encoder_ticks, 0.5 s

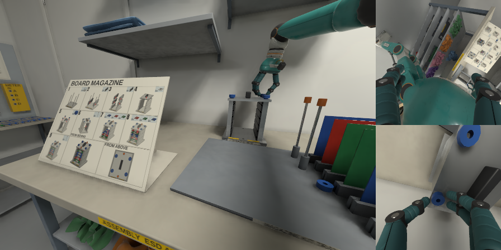R joints 53 101 -44 46 101 -88 -82, 347 -767 215, 15 -8 -99, 69 72 5, 31, tips 0 -25 146, 12 23 147, -12 23 146. L joints -53 30 52 131 -61 87 -59, 94 362 85, 40 -71 -58, 61 -27 75, 126, tips 0 75 145, 12 -74 147, -12 -74 147. Torso joints 480. Base. Head -46 16. Camera 173 -67 232, 67 -69 -28, -72 -70 0
2650,3197,1552,2566,3201,1043,1110,31,0,-25,146,12,23,147,-12,23,146,1445,2394,2637,3542,1354,3036,1378,126,0,75,145,12,-74,147,-12,-74,147,480,0,0,2048,1526,2231

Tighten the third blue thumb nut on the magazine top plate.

2632,3201,1566,2579,3199,1050,439,32,0,-25,146,12,23,147,-12,23,146,1446,2394,2637,3542,1354,3036,1379,126,0,75,145,12,-74,147,-12,-74,147,480,0,0,2048,1526,2231
